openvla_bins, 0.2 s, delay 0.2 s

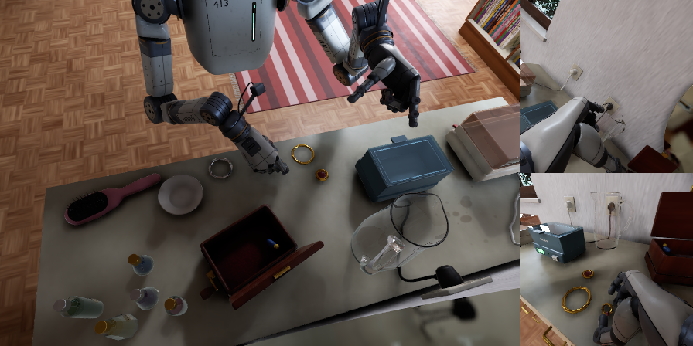R 56 -38 774, 50 18 84, 45 78 -44, 24, tips 17 20 106, 17 74 107, 6 44 75, -10 40 67, -22 39 60. L 231 -119 541, -46 87 -19, -88 -43 20, 72, tips 15 12 123, 15 -106 124, 6 -44 75, -10 -40 67, -21 -39 60. Camera 682, 4 -47 -88

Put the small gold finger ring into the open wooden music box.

128 132 134 128 128 128 63 128 128 128 128 128 128 128 128 128 128 128 128 128 128 128 128 128 128 128 128 128 190 128 128 128 128 128 128 128 128 128 128 128 128 128 128 128
